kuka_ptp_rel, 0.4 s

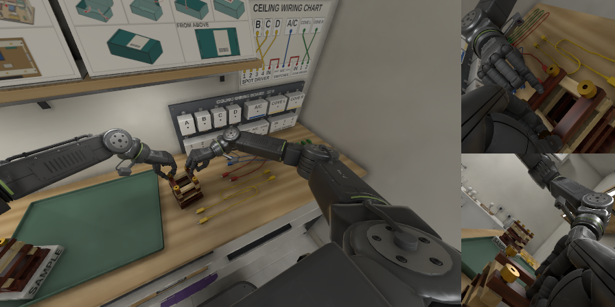R joints 61 41 -73 80 144 -57 -87, 517 -55 115, -4 60 -80, -6 80 60, 0, tips 17 37 67, 14 42 105, 5 37 62, -9 33 56, -18 32 50. L joints 92 27 -104 81 121 -51 -48, 539 24 121, 0 2 -100, -1 100 2, 3, tips 25 -32 102, 17 -52 105, 5 -43 104, -8 -36 47, -18 -35 43. Torso joints 713. Base. Head -25 44. Camera 125 -33 567, 65 -30 -69, -42 -91 0

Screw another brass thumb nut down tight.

R: PTP_REL {A1 0.02, A2 0.05, A3 -0.04, A4 0.22, A5 -0.07, A6 0.16, A7 0.11}
L: PTP_REL {A1 -2.46, A2 -4.60, A3 3.90, A4 -9.09, A5 2.20, A6 -12.75, A7 -16.62}
L: GRIP(0.0)
L: SET_thumb({thumb_x 4.6, thumb_y -1.8, thumb_z 0.7})
L: SET_index({index_x -0.1, index_y 1.0, index_z 1.4})
L: SET_middle({middle_x -0.3, middle_y 4.0, middle_z -0.8})
